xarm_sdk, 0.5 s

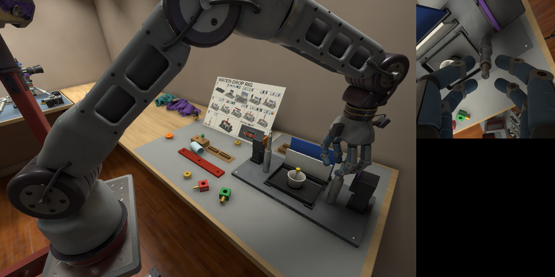R 962 -150 936, 1 0 -100, -21 -98 -1, 25, tips 18 -20 147, 18 20 147, -18 20 147, -18 -20 147. Base. Camera 489 -401 1291, 30 80 -52, 92 -38 -6
arm.set_servo_cartesian([961.5, -150.4, 935.7, -179.7, -0.5, -12.4])
arm.set_gripper_position(168)
arm.move_thumb(18.5, -20.5, 146.7)
arm.move_index(18.4, 20.5, 146.7)
arm.move_middle(-18.4, 20.4, 146.8)
arm.move_ring(-18.4, -19.9, 146.6)
base.move(0.0, 0.0, 0.0)

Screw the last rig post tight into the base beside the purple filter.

arm.set_servo_cartesian([968.3, -169.1, 936.2, -180.7, -0.3, 56.9])
arm.set_gripper_position(169)
arm.move_thumb(18.4, -20.8, 147.2)
arm.move_index(18.4, 20.5, 147.0)
arm.move_middle(-18.4, 20.0, 146.8)
arm.move_ring(-18.4, -20.2, 146.7)
